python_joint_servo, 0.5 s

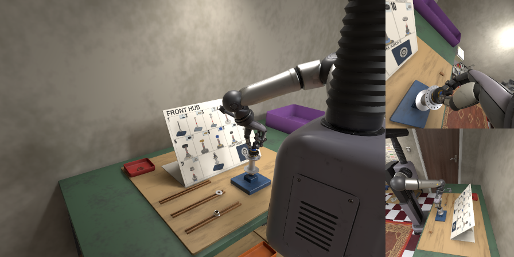R joints 136 62 30 110 -93 -100 154, 397 -360 169, 0 0 -100, -45 -89 0, 11, tips 14 26 104, 20 48 105, 5 52 105, -8 36 47. Torso joints 844. Base. Camera -14 341 549, 67 -65 -37, -70 -72 -1
arm.servo_j([2.379, 1.076, 0.515, 1.926, -1.625, -1.748, 2.684])
arm.gripper.move(0.011)
arm.move_thumb(0.014, 0.026, 0.104)
arm.move_index(0.020, 0.048, 0.105)
arm.move_middle(0.005, 0.052, 0.105)
arm.move_ring(-0.008, 0.036, 0.047)
torso.move(0.844)
base.move(0.000, 0.000, 0.000)

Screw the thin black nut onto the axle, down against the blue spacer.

arm.servo_j([2.766, 1.717, 0.361, 2.285, -2.334, -1.682, 1.598])
arm.gripper.move(0.027)
arm.move_thumb(0.013, 0.019, 0.104)
arm.move_index(0.020, 0.059, 0.105)
arm.move_middle(0.005, 0.058, 0.105)
arm.move_ring(-0.008, 0.035, 0.051)
